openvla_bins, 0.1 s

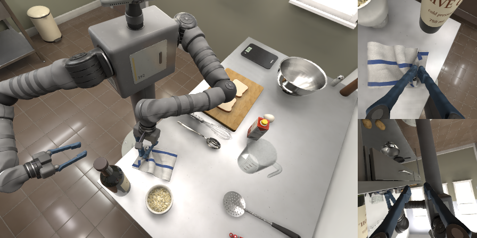R -439 137 818, 65 -30 69, -67 -66 34, 38. L -155 155 816, -20 74 64, -92 -37 14, 2. Camera 815, 8 -52 -85

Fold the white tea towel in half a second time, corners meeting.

128 128 128 128 128 128 78 128 128 128 128 128 128 36
